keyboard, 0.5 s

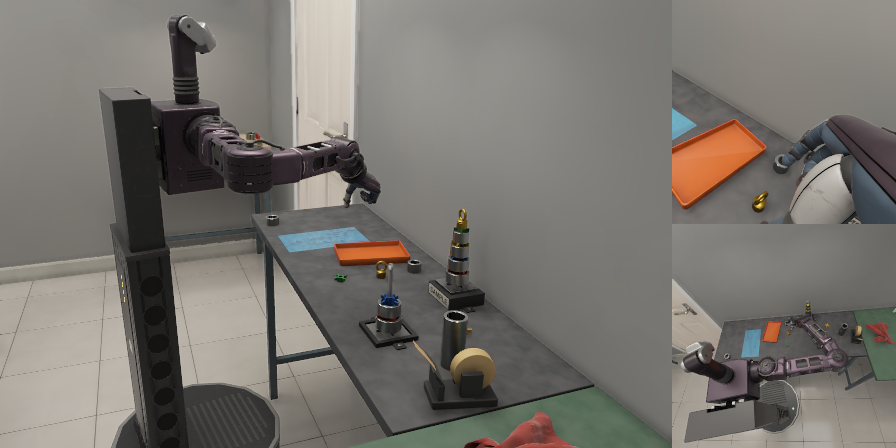R 62 442 1392, -20 91 36, 88 0 48, 37, tips 13 6 104, 12 74 105, 6 36 62, -8 34 55, -18 33 50. Base. Camera 1478, 0 34 94, 100 -1 0

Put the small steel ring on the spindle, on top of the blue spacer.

> a36 f20 w110 q14 x1
